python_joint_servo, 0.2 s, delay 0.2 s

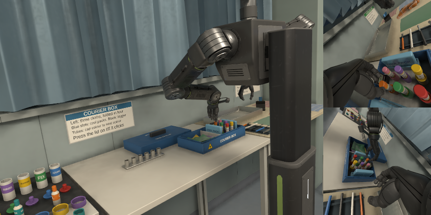R joints 30 111 -74 122 140 -21 -78, 301 -398 205, 0 1 -100, 70 72 0, 32, tips 13 17 105, 18 62 105, 4 62 105, -11 62 102, -23 63 92. L joints 60 0 -103 89 26 -55 59, 387 -193 110, 3 -1 -100, -63 78 -3, 24, tips 13 -21 104, 18 -58 105, 3 -58 105, -10 -58 102, -22 -60 92. Torso joints 854. Base. Camera -464 921 473, 76 -63 -19, -65 -75 -10
right.servo_j([0.530, 1.931, -1.288, 2.127, 2.437, -0.367, -1.358])
right.gripper.move(0.032)
right.move_thumb(0.013, 0.017, 0.105)
right.move_index(0.018, 0.062, 0.105)
right.move_middle(0.004, 0.062, 0.105)
right.move_ring(-0.011, 0.062, 0.102)
right.move_little(-0.023, 0.063, 0.092)
left.servo_j([1.051, -0.009, -1.791, 1.554, 0.454, -0.954, 1.025])
left.gripper.move(0.024)
left.move_thumb(0.013, -0.021, 0.104)
left.move_index(0.018, -0.058, 0.105)
left.move_middle(0.003, -0.058, 0.105)
left.move_ring(-0.010, -0.058, 0.102)
left.move_little(-0.022, -0.060, 0.092)
torso.move(0.854)
base.move(0.000, 0.000, 0.000)

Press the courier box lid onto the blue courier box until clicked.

right.move_thumb(0.013, 0.017, 0.104)
left.servo_j([1.081, 0.144, -1.705, 1.671, 0.473, -1.015, 1.151])
left.gripper.move(0.031)
left.move_thumb(0.013, -0.018, 0.104)
left.move_index(0.018, -0.061, 0.105)
left.move_middle(0.003, -0.061, 0.105)
left.move_ring(-0.010, -0.061, 0.102)
left.move_little(-0.023, -0.063, 0.092)
